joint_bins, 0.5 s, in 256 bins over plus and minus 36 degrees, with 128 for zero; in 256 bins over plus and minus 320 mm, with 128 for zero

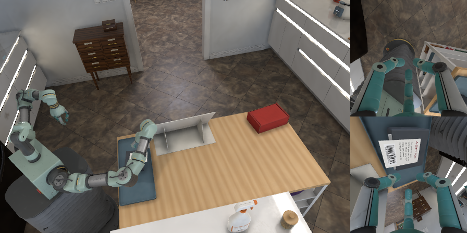R joints 109 59 -87 77 -105 132 60, 481 -347 172, -9 45 -89, -16 87 46, 40, tips 0 -28 147, 24 14 147, -25 14 147. L joints 119 54 -81 128 -103 131 32, 324 235 175, 0 0 -100, 100 0 0, 22, tips 0 19 147, 16 -9 147, -16 -9 146. Torso joints 244. Base. Camera -52 -1166 1370, 51 47 -72, 61 -79 -8

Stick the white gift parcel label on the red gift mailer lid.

114 129 119 98 134 130 88 72 128 128 128 128 128 128 128 128 128 128 128 128 128 128 128 128 40 128 128 128 128 128 128 128 128 128 128 128 128 128
